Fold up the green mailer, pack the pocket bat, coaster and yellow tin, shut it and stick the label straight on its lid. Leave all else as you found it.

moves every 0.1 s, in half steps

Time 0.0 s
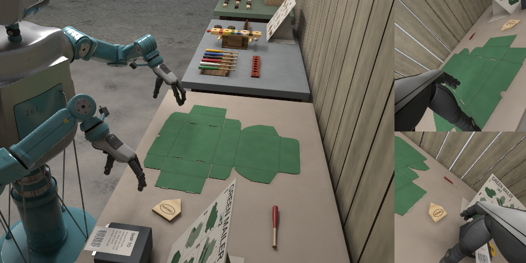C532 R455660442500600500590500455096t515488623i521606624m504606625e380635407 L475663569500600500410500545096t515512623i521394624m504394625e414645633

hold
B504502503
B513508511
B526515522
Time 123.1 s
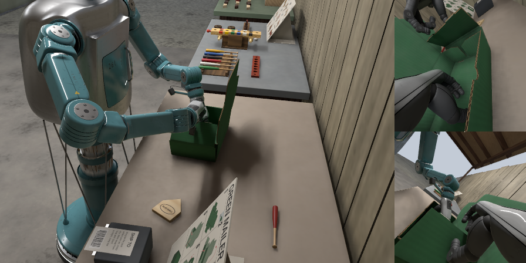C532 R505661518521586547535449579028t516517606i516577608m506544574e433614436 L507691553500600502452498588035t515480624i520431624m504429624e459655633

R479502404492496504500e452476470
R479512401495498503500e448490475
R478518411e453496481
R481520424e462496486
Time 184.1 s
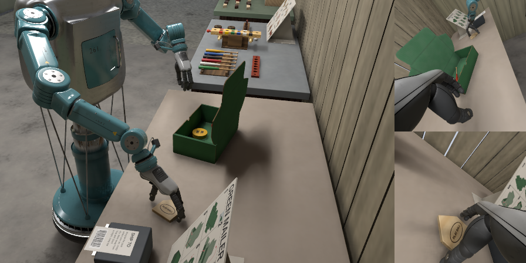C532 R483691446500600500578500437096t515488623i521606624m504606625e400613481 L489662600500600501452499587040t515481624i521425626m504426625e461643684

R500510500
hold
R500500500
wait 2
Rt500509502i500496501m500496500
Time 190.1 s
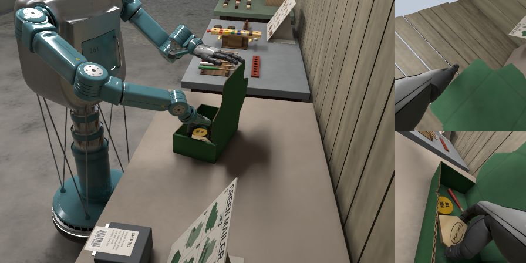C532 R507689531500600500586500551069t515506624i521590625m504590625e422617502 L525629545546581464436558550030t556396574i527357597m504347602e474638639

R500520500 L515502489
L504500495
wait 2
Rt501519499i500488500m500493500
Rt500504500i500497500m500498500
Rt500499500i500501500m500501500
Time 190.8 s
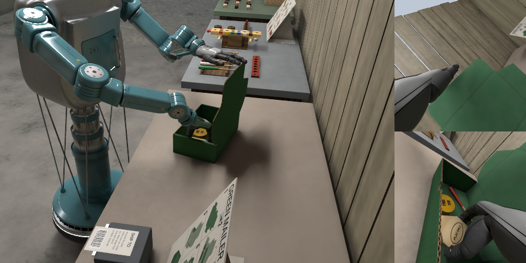C532 R507690531500600500586500551071t515505624i521590625m504590625e422618503 L526628544546581464437559550030t556396574i527357597m504347602e475637638

Rt500499500i500502500m500502500
Rt500499500i500502500m500502500
Rt500498500i500502500m500503500
R500502500t500492500i500506500m500506500
Rt500492500i500507500m500507500
Ri500504500m500505500
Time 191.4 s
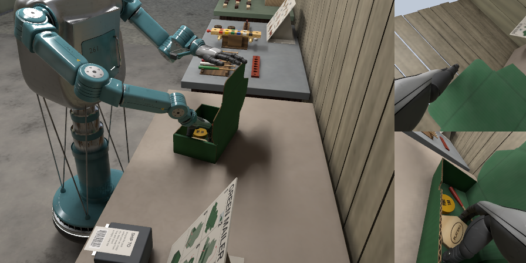C532 R507690531500600500586500551084t515497624i521597625m504596625e422618503 L526629544546581464437559550030t556396574i527357597m504347602e475637638

Rt500498500m500504500
hold
Rt500501500
L500502500
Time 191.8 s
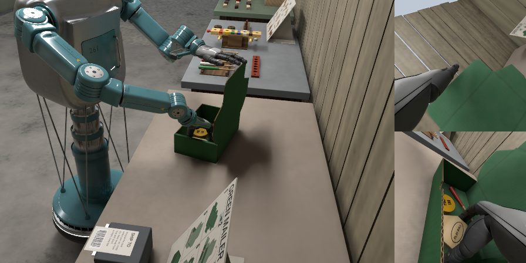C532 R507691531500600500586500551088t515495624i521598625m504599625e422618503 L526629544546581464437559550030t556396574i527357597m504347602e475637638

R500502500 L500506500
R498504499 L499512502
R498510499 L499514502
R497516497 L497516500
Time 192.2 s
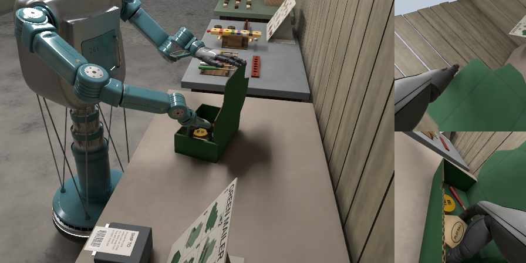C532 R508691531501600500586499551088t515496624i521598625m504600625e422619503 L526630544546581464436559550030t556396574i527357597m504347602e474638638

R494520498m500499501 L493520502
R493522496t501500500 L486526507498500499500
L477528509497500497500
Rm500499501 L470528511495500493500
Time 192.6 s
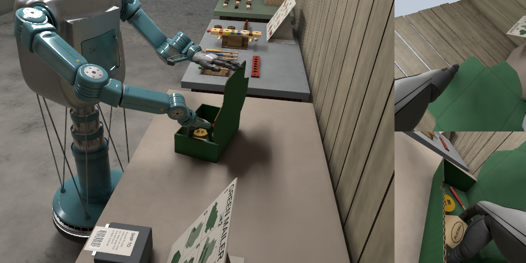C532 R508691531501600500586499551088t515495624i521598625m504600625e422619503 L523635546547580463437560550030t556396574i527356596m504347602e471642641

L468530510494500492500
Rt501501501m500498501 L471536510493500489500
L478542508492500488500m501501502
L482548506492500488500i500504505m501502503
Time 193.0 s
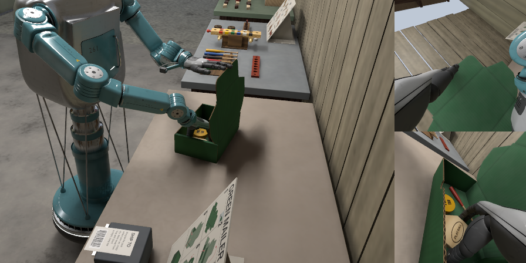C532 R508691531501600500586499551088t515496625i521598625m504600625e422619504 L516639548554572457444569545034t556396574i527353592m504342596e463649646

L482556506491500489500
Rm500497502 L479560506492498491500i500504505m500509511e449532523
L478570508494498492500m500511515
Rt502498499 L481576507497498495500m500514518
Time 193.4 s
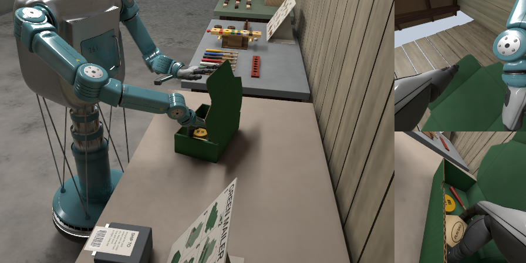C532 R507691531502600500586499551087t514497625i521598625m504601625e422619504 L511646549562560450453580538037t556396574i528352591m505337588e453656651

R495524496t501501500i500498500m500498500 L488582505502498501500m499514519
Rt501506501i500495501m500497500 L497576503i499508509m499518523
Rt501513502i499492501m500495500 L500556500504500508500i499505505m499515517
Rt500511501i500495501 L491546508504500508500i499499499
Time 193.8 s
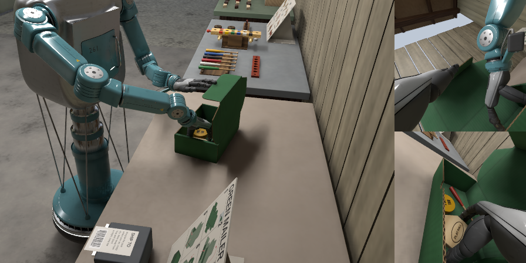C532 R508691531501600500586499551086t515496625i521594626m504600625e422619504 L508659550563559450454580537028t556396574i527360600m505348604e444660652

Rt500507501i500499501m500496501 L464534527505500509500i500497497m499508508
Rt500506501m500497501 L451530540508500509500m499507507e474506549
Rt500504501i500501500 L464536530e478506536
L488540514i500499499m496503503e481504513
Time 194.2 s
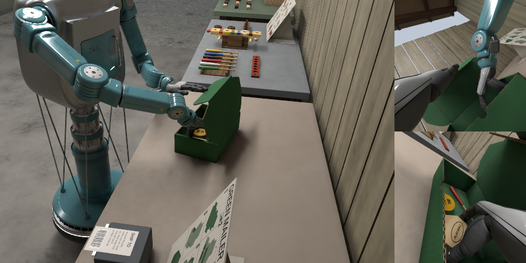C532 R507691531501600500586499551085t515497625i521594627m504601625e422619503 L500665556561563452452578541028t556396574i527357597m508351607e439661659

Rt500508501i500498500m500495501 L500530506m495503502
Rt500510501i500496500 Lm494503502
Lm494505504
Rt500509501i500497500 L507506501m493503503
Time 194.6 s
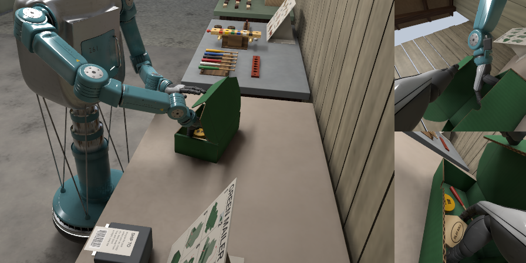C532 R507691531501600500586499551085t515497625i521593626m504600625e422619504 L499668557561563452452577541029t556396574i527356597m507349605e437661660

Rt500507501i500499500m500496500 Lm493504503
Rt500505500i500501500m500497500 L494490516502494507500m492502502
Rt500503500i500502500 L475468533504492511500m492503503
R494518498 L461454546497492519500m494504504
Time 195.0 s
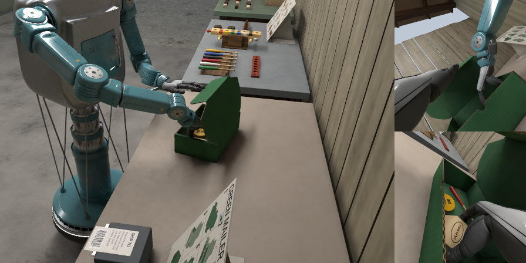C532 R507691531501600501586499551085t515497624i521594626m504600625e422619503 L495663561559567455447575541029t556396574i527356597m501349604e436661662

R497512497t500502501i500502500 L462450552489494525500m496503503
R500504500t500501501i500502500 L476458545477498530500m501498498e492494540
R500496500i500503500 L493470533469500534500m505495495e499492538
R496472502 L505480525462502536500
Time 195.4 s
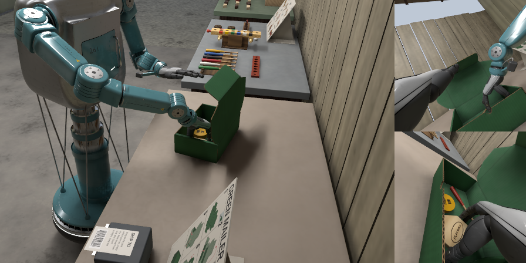C532 R507690531500600500586500551084t515498625i521596626m504598625e422618503 L491656569544570443431566528029t556396574i527356597m502348604e434660671

R489442501t500498499i500502499m500499500 L509482523459504533500
R479420506 L512480523459504533500
R475416508e483446455 L512482523463504532500
R484446507 L508490515477502518500
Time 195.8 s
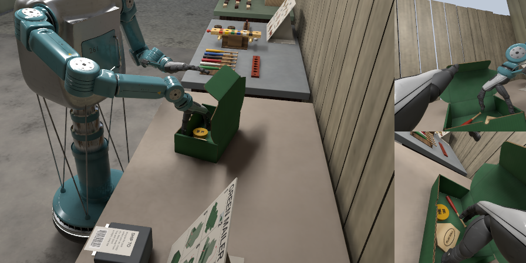C532 R503674532501600500586500551087t515496624i521598625m504598625e419610494 L492651573527560424417554513030t556396574i527356597m504347602e434658678

hold
L501500498499500502500
hold
hold
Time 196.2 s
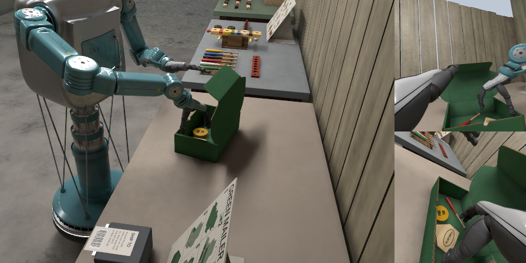C532 R503673532500600500586500551087t515496624i521598625m504598625e418608493 L492651573526559423416553512030t556396574i527356597m504347602e434658678

hold
R496492502 L500498503497500503500
R492480504501500498500 L503496505491500508500
R481462497505510488500 L510488516477502518500
R469450490508522478500 L514480527467504527500
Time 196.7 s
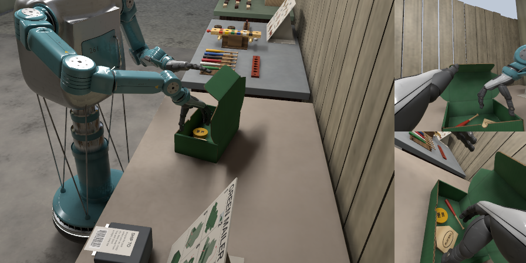C532 R501669532503600501587497549087t515496624i521598625m504598625e415606490 L493650575522554419413549509030t556396574i527356597m504347602e433658680

R459452484510530472500 L517472533460504532500
R457462480509536468500 L519472534459504533500
R457472474500540472500 L523472538459504533500
R456476466491542477500 L526472540459504533500
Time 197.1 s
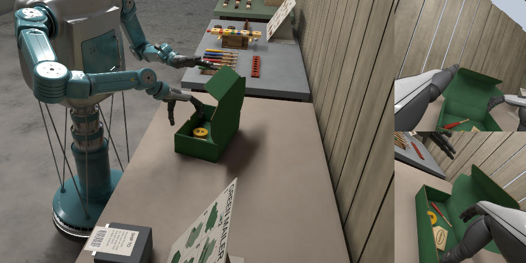C532 R493661528525597502593476526087t515496624i521598625m504598625e399609480 L496643581508532406404528501030t556396574i527356597m504347602e434654687

R457478458485544480500 L532472537459504533500
R461478457488544480500 L540478533463502532500
R469480456504542480500 L561490520468500528500
R482482456520538480500 L581502506475498523500
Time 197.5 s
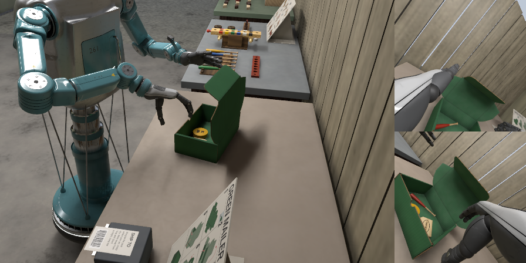C532 R485656519537592487593463498087t515496624i521598625m504598625e389616478 L505637588502507400400505498030t556396574i527356597m504347602e438650692

R495488459533530483500 L594514485487494515500
R503490466540524484500 L597526469498492509500
R507492470545518483500e465506495 L599532460503492505500
R509494474545514483500e467506496 L599532460505490504500
